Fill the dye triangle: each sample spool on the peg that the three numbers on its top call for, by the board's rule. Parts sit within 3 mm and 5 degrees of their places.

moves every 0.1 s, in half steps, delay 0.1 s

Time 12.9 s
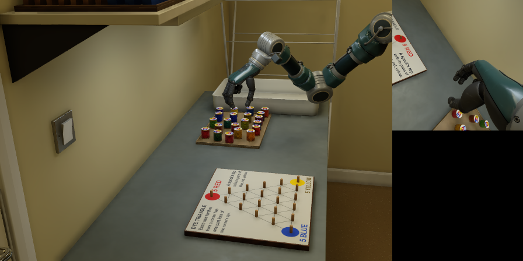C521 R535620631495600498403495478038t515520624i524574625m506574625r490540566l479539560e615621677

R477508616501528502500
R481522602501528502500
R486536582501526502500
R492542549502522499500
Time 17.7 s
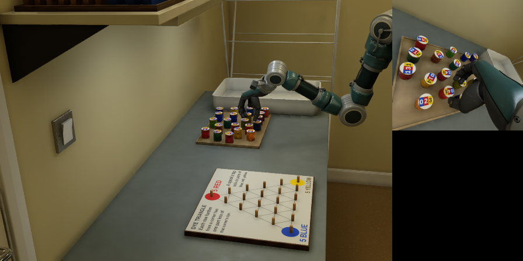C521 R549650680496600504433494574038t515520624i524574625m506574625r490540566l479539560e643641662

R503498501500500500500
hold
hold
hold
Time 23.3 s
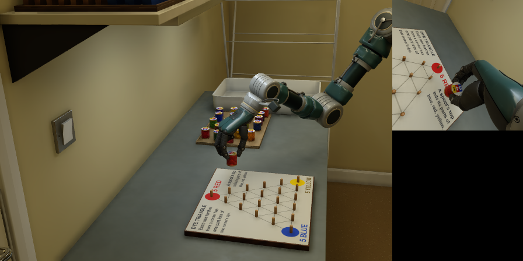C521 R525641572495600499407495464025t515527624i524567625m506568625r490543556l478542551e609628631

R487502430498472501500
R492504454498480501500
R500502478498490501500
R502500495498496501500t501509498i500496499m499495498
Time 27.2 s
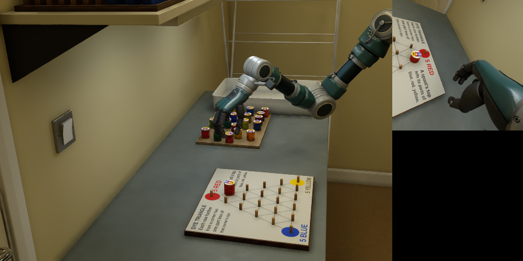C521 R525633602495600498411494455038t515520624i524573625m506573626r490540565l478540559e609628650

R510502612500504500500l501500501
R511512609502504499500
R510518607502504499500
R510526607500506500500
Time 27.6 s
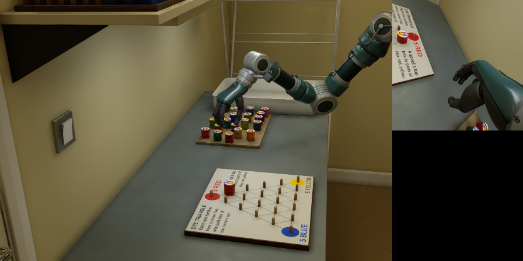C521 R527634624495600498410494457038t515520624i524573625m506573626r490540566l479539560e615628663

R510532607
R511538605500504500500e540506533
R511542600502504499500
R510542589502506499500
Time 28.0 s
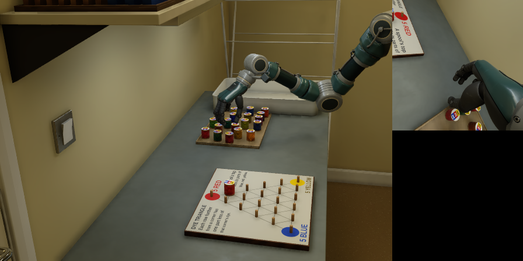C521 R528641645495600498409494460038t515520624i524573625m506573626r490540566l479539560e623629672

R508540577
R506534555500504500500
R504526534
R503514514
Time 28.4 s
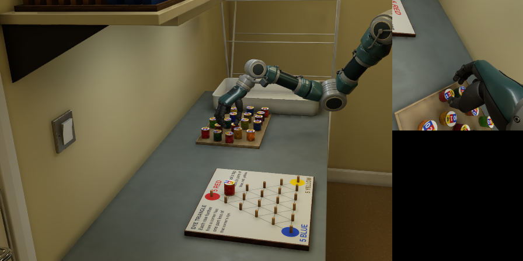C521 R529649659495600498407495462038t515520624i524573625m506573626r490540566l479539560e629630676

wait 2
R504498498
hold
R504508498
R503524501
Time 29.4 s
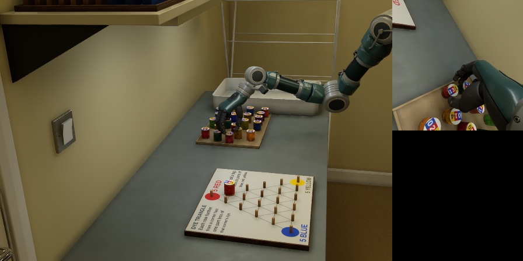C521 R529656661495600498407495463038t515520624i524573625m506573626r490540566l479539560e632631676

R502512499
R504506498
hold
hold
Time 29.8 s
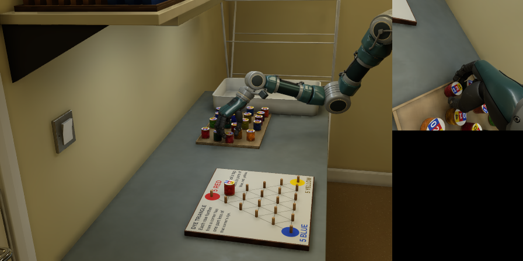C521 R529660661495600498407495463038t515520624i524573625m506573626r490540566l479539560e632632675

hold
Rt500506500i499494500m500494500
R503496501500498500500t500511500i499489500m500488500
Rt500504499i500498499m500498499l500500499
R503498501500498500500t500508498i500497499m500497498r500500498l500500498
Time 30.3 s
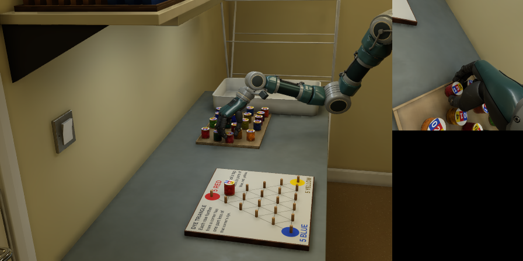C521 R529660660495600498408495462027t515525625i524568626m506568626r490540566l479539560e632632675

R502500499500498500500t501514496i499496498m500495497r500500497l500500497
R502496499i499494499m500493498r500500497
R502478499500498500500i499493499r500500497l501500498
R504456498r500500497l501501498
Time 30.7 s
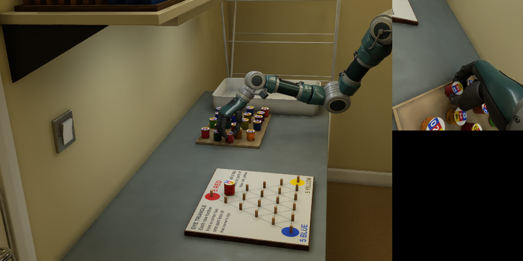C521 R529660661495600498408495461025t515528624i524567625m506568625r490540563l479540557e632632675

R503428494501496502500r500500497l501501498
R503414480500494500500r500500497l500500498
R501422445500494500500l500500498
R502448409500494500500r500501497l500500498
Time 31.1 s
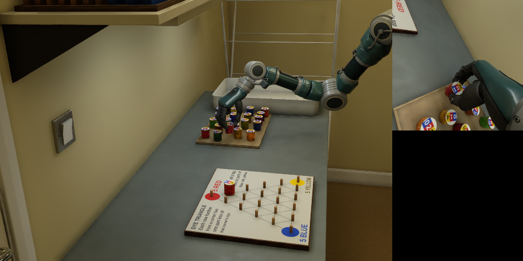C521 R529648659495600498409495459024t515527624i524567625m506567625r490540560l479540554e629629678

R505474383500494500500e473508460
R506490377500494500500l500501498e473512453
R505498376500494500500e474512450
R505500378500494500500r499501499e473508448
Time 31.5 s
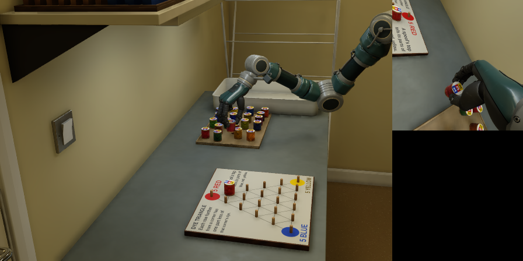C521 R530641638495600498411495455024t515527624i524567625m506567625r490541557l479541552e623630671

R505498378498492501500
R506498377498492501500
R506498377498494501500r500502499
R506498377500494500500
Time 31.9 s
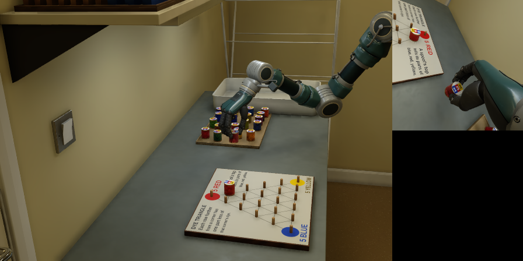C521 R530641614495600498413495451024t515527624i524567625m506567625r490542556l478541551e618631661

R506498377500494500500
R506498377498494501500
R506498377498494501500
R506498377498492501500
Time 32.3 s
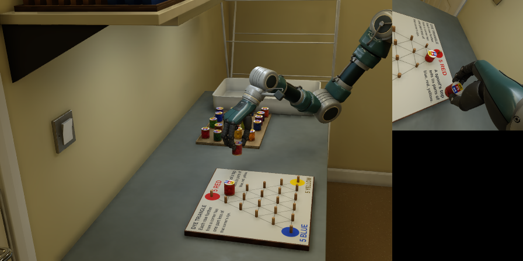C521 R531641589496600498415495447024t515527624i524567625m506567625r490543556l478541551e613631647

R505498378500492500500
R506498380500494500500
R506498389500494500500
R506500402499494503500
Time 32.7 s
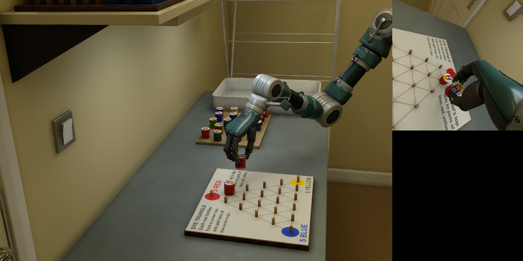C521 R532641565496600497418495443024t515527624i524567625m506567625r490543556l478541551e609628630

R503502428499494503500
R505504453498496501500
R503502480
hold
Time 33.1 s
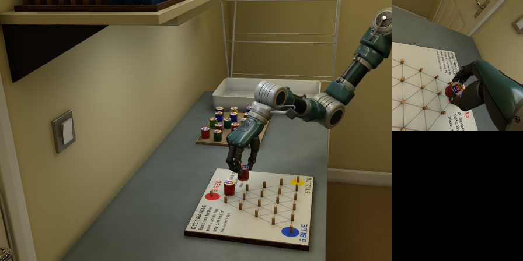C521 R532642549496600497420495440024t515527624i524567625m506567625r490543556l478541551e608625620

R503498501
hold
hold
R505518497
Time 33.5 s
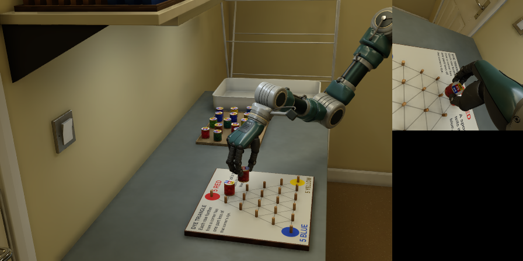C521 R532642548496600497420495440024t515527624i524567625m506567625r490543556l478541551e608625620

R507538496
R508550498
R504542500
R503536501
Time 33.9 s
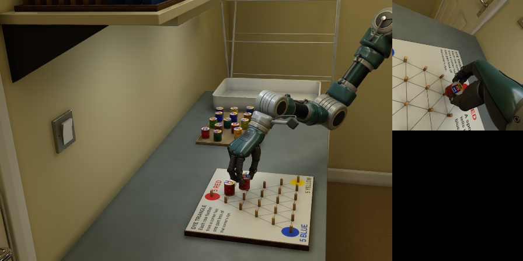C521 R533649548496600497420495440024t515527624i524567625m506567625r490543556l478541551e610627620

R503532501
R503528501
R503524501
R502518499
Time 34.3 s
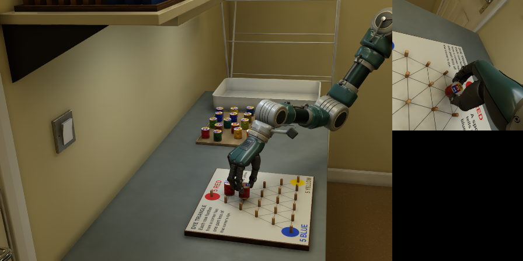C521 R533656548496600497420495440024t515527624i524567625m506567625r490543556l478541551e611628621

R503512501
R502504499
hold
hold
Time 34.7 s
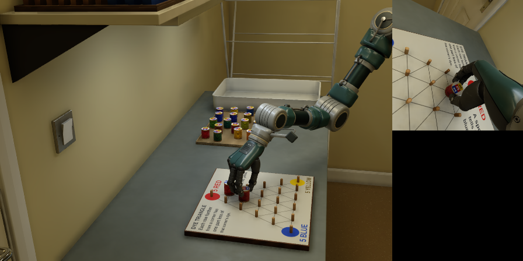C521 R533658548496600497420495440024t515527624i524567625m506567625r490543556l478541551e612628621

R504500500
hold
Rt500506499i500497499m500497499
Rt500499500i500499500m500499500
R504500498500502500500i500501500m500501500
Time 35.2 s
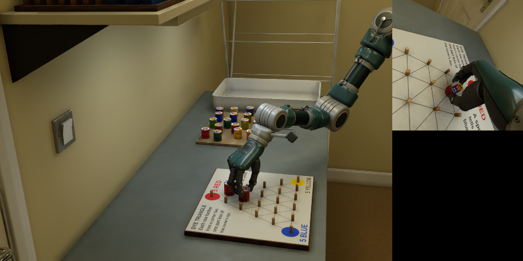C521 R533658548496600497420494440024t515527624i524567625m506567625r490543556l478541551e612629621

Rt500499500i500502500m500502500
R503488501500502500500t500499500i500503500m500503500
R503470501t501498500i500503500m500503500
R503444514501502502500t501496500i500504500m500504500
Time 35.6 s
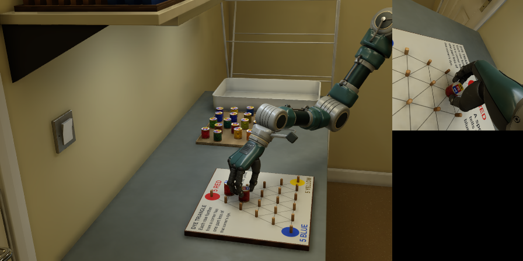C521 R533658548496600497419495441029t515525624i524569625m506570625r490543556l478541551e612629621

R507428535501504502500t500496500i500504500r500498504l500500503
R511422564500506500500l500499503
R513428586500506500500r500498507l501498506
R516436600500506500500r500500504l500499503e501508554
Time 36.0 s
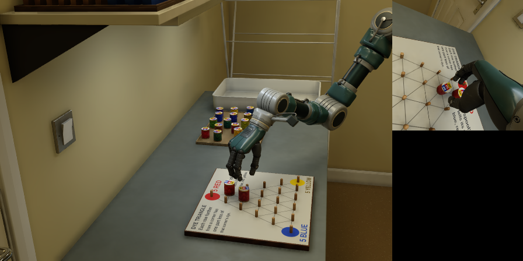C521 R534645554495600497418494443037t515521624i524574625m506574625r490541559l478541553e610628624

R517442606502506499500r500500504l500500503
R518448610501506497500l500500502
R518454612502506499500r500500502
R519462614500506500500r500500502
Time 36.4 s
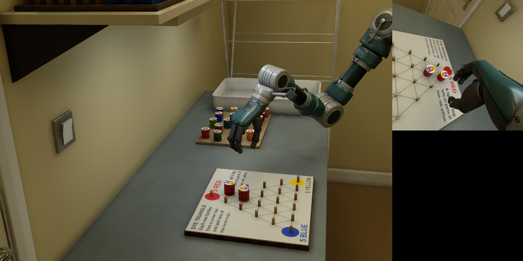C521 R536634575495600497416494447038t515521624i524574625m506574625r490541564l478540558e611630636

R519468614500506500500l501500501
R519476616499506498500r500499501
R520484618502506499500
R521496620502506499500
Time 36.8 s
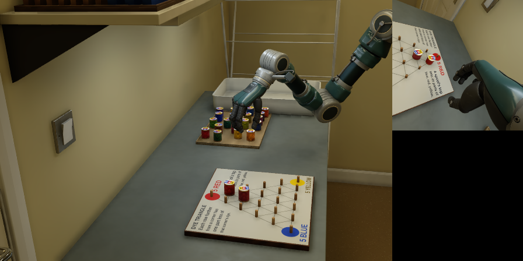C521 R539627598495600497413494450038t515521624i524574625m506574625r490541566l479540559e614631650

R520508618502506499500
R520518618500506500500e553512554
R521526615500506500500
R522536612502506499500
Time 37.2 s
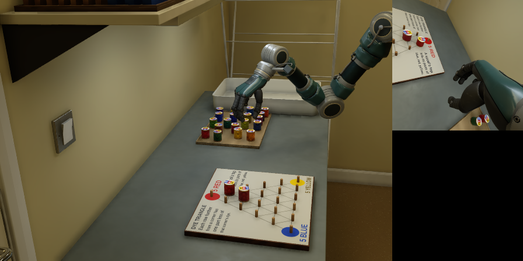C521 R542628622495600497411494454038t515521624i524574625m506574625r490540566l479540559e623633664

R521542611502506499500
R522548608500506500500
R521552606500506500500
R522554599500508500500
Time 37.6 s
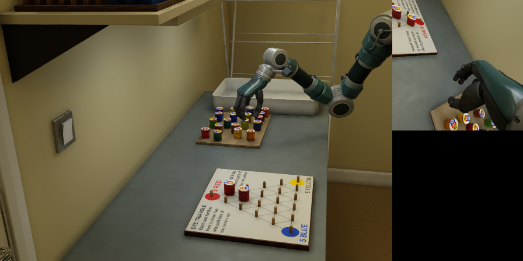C521 R546636644495600497410494457038t515521624i524574625m506574625r490540566l479540559e636635672

R518552587502508499500
R514546567502506499500
R510536545
R507524521501502502500
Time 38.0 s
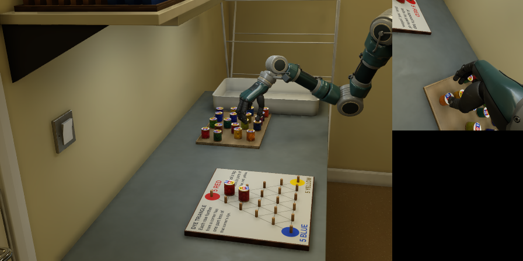C521 R549647662495600498408495462038t515521624i524574625m506574625r490540566l479540559e646636676

R504510507
R502502499
hold
hold
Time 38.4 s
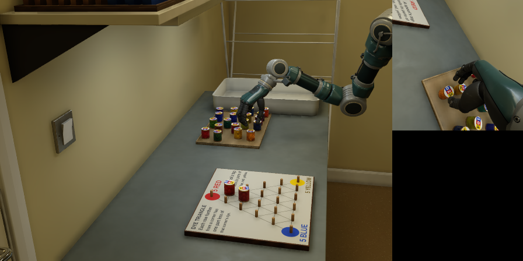C521 R550650665495600498407494463038t515521624i524574625m506574625r490540566l479540559e648636676

hold
hold
R502498499
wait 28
R502516499
R502532499
R502542499
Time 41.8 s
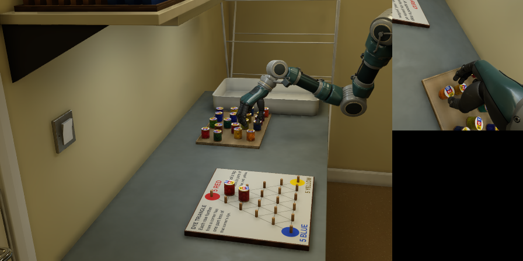C521 R550652665495600498407494463038t515521624i524574625m506574625r490540566l479540559e649636676

R502538499
R502528499500500500500
R502520499
hold
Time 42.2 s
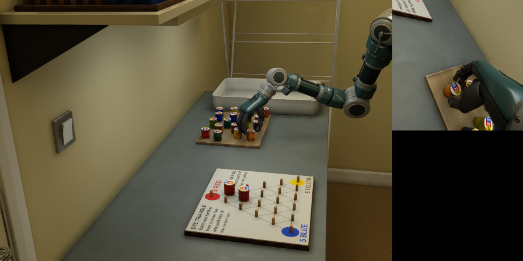C521 R550659665495600498407495463038t515521624i524574625m506574625r490540566l479540559e651637674

hold
hold
Rt500502500i500497500m500497500
R502500499500498500500t500507500i500491500m500492500
Rt500511500i500488500m500488500
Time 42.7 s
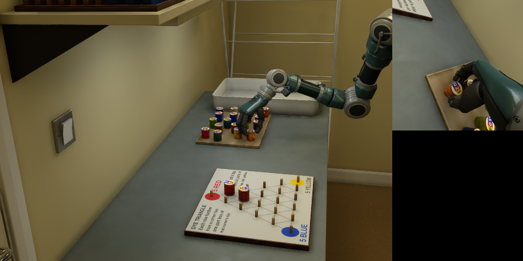C521 R550660665495600498407495463035t515522624i524572625m506572625r490540566l479540559e651637674

R502500499500498500500t500501500i500499500m500499500e495502496
R502498499500498500500t500506499i499499499m500499499r500500498l500500499
R502496499500498500500t501512497i499497498m500497498r500500497l500500497
R502480499500498500500t501513496i499494498m500495497r500500497
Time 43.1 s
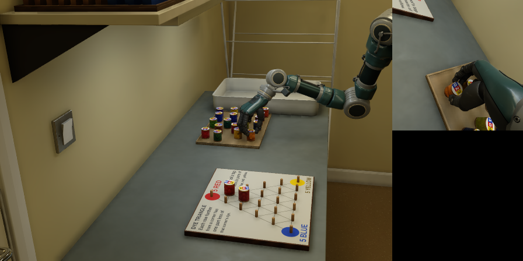C521 R550660665495600498408495461027t515526624i524568625m506568625r490540565l479540558e651638674

R503458496t501513496i499492498m500493497r500500497l501500498
R501430493500498500500t501512497r500500497l501501498
R499412480500496500500m500493498r500500497l501501498
R493422447500496500500r500500497l500500498
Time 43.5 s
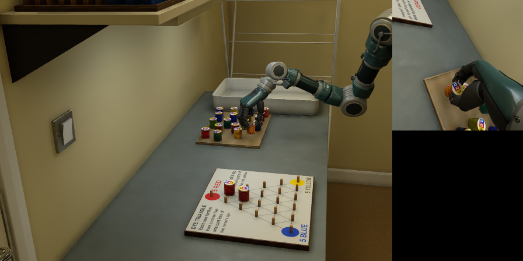C521 R550650664495600498409495460025t515527624i524567625m506567624r490540561l479540555e649636676

R489446409500496500500t501513497r500501497l500500498
R487474383500496500500
R488488376500494500500r500501498l500501498
R489498375500494500500e463510450
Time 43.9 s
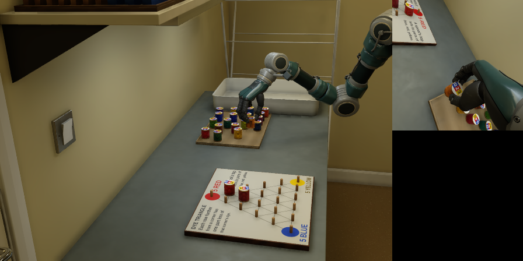C521 R547641646495600498410495457025t515527624i524567625m506567624r490541558l479541553e640635674

R490500377e463510445
R495500377500496500500m500494499r499501499l500501499e465510441
R497498377500496500500
R502498377498494501500
